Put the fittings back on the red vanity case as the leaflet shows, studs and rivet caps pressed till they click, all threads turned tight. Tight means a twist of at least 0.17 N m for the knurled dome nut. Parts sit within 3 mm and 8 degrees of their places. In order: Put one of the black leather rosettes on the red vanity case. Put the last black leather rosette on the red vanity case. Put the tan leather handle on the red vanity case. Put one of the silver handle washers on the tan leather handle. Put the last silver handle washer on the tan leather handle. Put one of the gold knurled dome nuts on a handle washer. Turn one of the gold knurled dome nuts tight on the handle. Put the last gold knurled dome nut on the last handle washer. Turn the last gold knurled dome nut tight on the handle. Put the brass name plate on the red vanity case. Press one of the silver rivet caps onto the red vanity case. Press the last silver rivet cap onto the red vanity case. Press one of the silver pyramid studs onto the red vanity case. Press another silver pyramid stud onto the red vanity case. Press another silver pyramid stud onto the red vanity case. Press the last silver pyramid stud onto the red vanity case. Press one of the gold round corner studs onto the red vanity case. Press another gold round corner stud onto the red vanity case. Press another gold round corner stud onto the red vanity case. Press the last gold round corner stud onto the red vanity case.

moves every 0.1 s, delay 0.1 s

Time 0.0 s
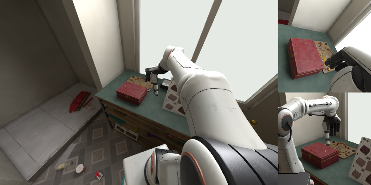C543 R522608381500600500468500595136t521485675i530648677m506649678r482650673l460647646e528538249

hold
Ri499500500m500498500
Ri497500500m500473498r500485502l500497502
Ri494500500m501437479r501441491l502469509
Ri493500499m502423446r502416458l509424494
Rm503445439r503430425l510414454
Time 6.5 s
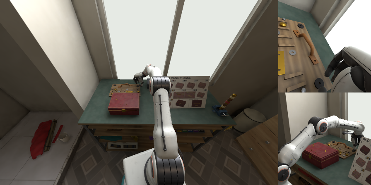C543 R495671466498600502432498573017t524539654i524594657m509562606r486557593l470555585e528579344

R498501501
R497502502
hold
R499500500501499500500
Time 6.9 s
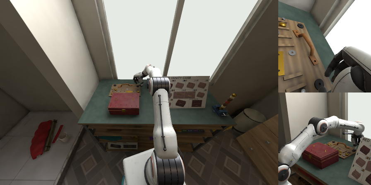C543 R494672466498600501432498573017t524539654i524594657m509562606r486557593l470555585e527581345

R500503500
R500508499
R501510499
R500509499
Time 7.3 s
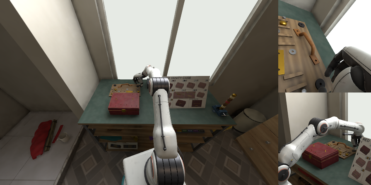C543 R494675467498600502431497572017t524539654i524594657m509562606r486557593l470555585e527582346

hold
hold
hold
Rt500505500i500497500
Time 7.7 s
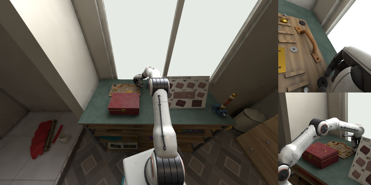C543 R494677467498600502431497573017t524539654i524594657m509562606r486557593l470555585e527582346

Rt500507500i501495500
Ri501495500
Ri501495500
Ri500495500
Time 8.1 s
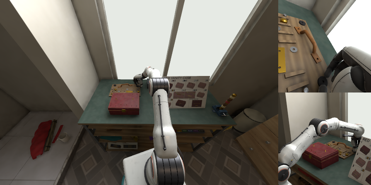C543 R494677467498600502431497573009t524545655i525590657m509562606r486557593l470555585e527582346

Rt500497499i500498499m500500499l500500499
Rt500500498i500497497m500500496r500501497l500501497
Rt501502498m500499495r500500496l501501496
Rt501505499i501495499m500500495r500500496l501501496
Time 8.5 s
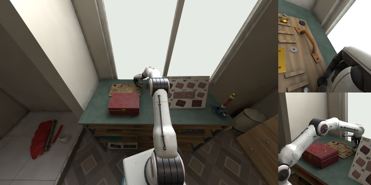C543 R494677467498600502431497573010t524543654i525587656m509562603r486557592l470556583e527582346

Rm500500495r500500496l501501496
Rt500504499m500500496r500500496l501501497
Rm500500496r500501496l500501497
Rm500500496r500501496l500501497
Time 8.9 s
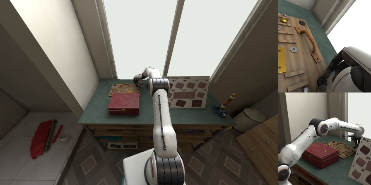C543 R494677467498600502431497573009t525543654i525587657m509561597r486557586l470557578e527582346

Rm500500496r499501496l500501497
Rm500500496r499501496l500501497
R501498499
R501491499m500501497r500502498l500501498
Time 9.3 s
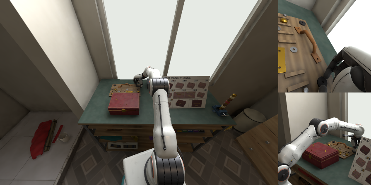C543 R494677467498600502431497573009t524543654i525587657m509562592r486558582l469559574e527582346

R500482497
R498474486m500502498r500502498
R496472474500499500500
R495475463500498500500
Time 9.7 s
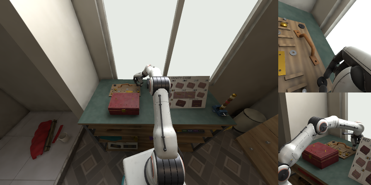C543 R494669463498600503431497572010t524543654i525587657m509563589r486560580l469560573e527573340

R495481454499497500500
R494484451498497500500
R494484450498497500500
R494485450
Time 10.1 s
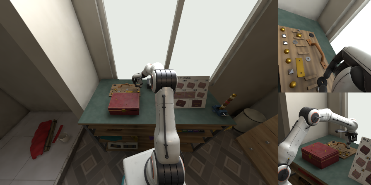C543 R492661444498600503429496570010t524543654i525587657m509564589r486561579l469560573e527556325

R494485450498497500500
R493484450498497500500
R494484450498497500500
R494485450498497500500
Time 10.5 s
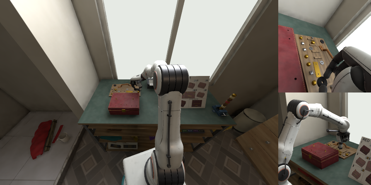C543 R490654422498600503427496568010t524543654i525587657m509564589r486561579l469560573e527545307

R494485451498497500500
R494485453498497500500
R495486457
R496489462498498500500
